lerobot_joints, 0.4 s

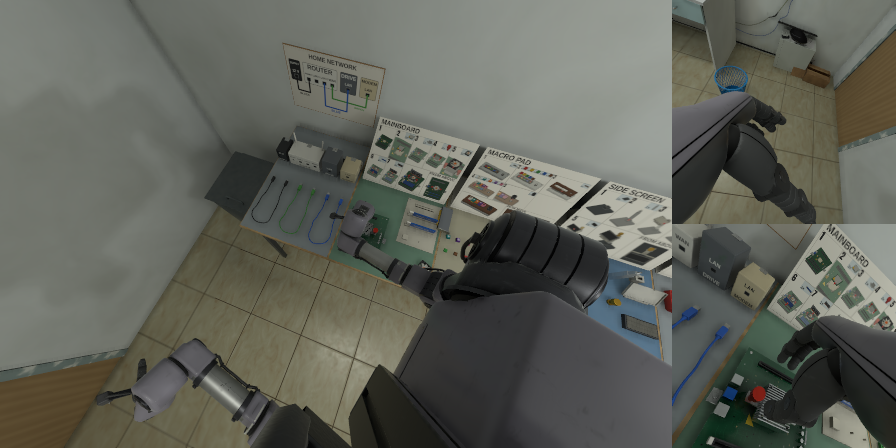R joints -13 3 91 -35 -74 89, 334 -392 135, 0 0 -100, 19 -98 0, 50, tips 15 15 124, 23 79 126, 5 80 125, -11 40 66, -27 38 59. L joints 5 2 94 -35 -81 149, 500 404 282, 75 17 -65, 52 -75 41, 96, tips 15 12 123, 26 -105 124, 5 -106 125, -16 -106 122, -40 -102 103. Torso joints 704. Base. Camera 193 -45 991, 21 -29 -93, -81 -59 0
{"right_j1.pos": -12.6, "right_j2.pos": 3.1, "right_j3.pos": 90.9, "right_j4.pos": -34.9, "right_j5.pos": -74.2, "right_j6.pos": 88.6, "right_grip.pos": 52, "right_thumb_x.pos": 14.6, "right_thumb_y.pos": 14.8, "right_thumb_z.pos": 124.3, "right_index_x.pos": 23.4, "right_index_y.pos": 79.4, "right_index_z.pos": 125.6, "right_middle_x.pos": 5.0, "right_middle_y.pos": 79.7, "right_middle_z.pos": 125.4, "right_ring_x.pos": -11.3, "right_ring_y.pos": 40.1, "right_ring_z.pos": 65.8, "right_little_x.pos": -27.1, "right_little_y.pos": 37.7, "right_little_z.pos": 59.0, "left_j1.pos": 4.9, "left_j2.pos": 1.6, "left_j3.pos": 94.1, "left_j4.pos": -34.8, "left_j5.pos": -80.9, "left_j6.pos": 148.9, "left_grip.pos": 100, "left_thumb_x.pos": 15.0, "left_thumb_y.pos": 12.0, "left_thumb_z.pos": 123.1, "left_index_x.pos": 25.9, "left_index_y.pos": -105.4, "left_index_z.pos": 124.4, "left_middle_x.pos": 5.0, "left_middle_y.pos": -106.2, "left_middle_z.pos": 125.3, "left_ring_x.pos": -16.1, "left_ring_y.pos": -106.3, "left_ring_z.pos": 121.7, "left_little_x.pos": -39.7, "left_little_y.pos": -102.0, "left_little_z.pos": 103.2, "t1.pos": 704.0, "forward.pos": 0.0, "left.pos": 0.0, "turn_left.pos": 0.0}

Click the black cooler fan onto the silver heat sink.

{"right_j1.pos": -12.6, "right_j2.pos": 3.1, "right_j3.pos": 91.6, "right_j4.pos": -34.8, "right_j5.pos": -74.7, "right_j6.pos": 88.2, "right_grip.pos": 77, "right_thumb_x.pos": 14.6, "right_thumb_y.pos": 2.5, "right_thumb_z.pos": 124.3, "right_index_x.pos": 24.4, "right_index_y.pos": 90.4, "right_index_z.pos": 125.6, "right_middle_x.pos": 5.0, "right_middle_y.pos": 90.7, "right_middle_z.pos": 125.4, "right_ring_x.pos": -11.4, "right_ring_y.pos": 40.1, "right_ring_z.pos": 65.9, "right_little_x.pos": -27.1, "right_little_y.pos": 37.7, "right_little_z.pos": 59.1, "left_j1.pos": 4.9, "left_j2.pos": 1.6, "left_j3.pos": 94.1, "left_j4.pos": -34.8, "left_j5.pos": -80.9, "left_j6.pos": 148.9, "left_grip.pos": 100, "left_thumb_x.pos": 15.0, "left_thumb_y.pos": 11.9, "left_thumb_z.pos": 123.1, "left_index_x.pos": 25.9, "left_index_y.pos": -105.4, "left_index_z.pos": 124.4, "left_middle_x.pos": 5.0, "left_middle_y.pos": -106.2, "left_middle_z.pos": 125.3, "left_ring_x.pos": -16.1, "left_ring_y.pos": -106.3, "left_ring_z.pos": 121.7, "left_little_x.pos": -39.7, "left_little_y.pos": -102.0, "left_little_z.pos": 103.2, "t1.pos": 703.9, "forward.pos": 0.0, "left.pos": 0.1, "turn_left.pos": 0.0}
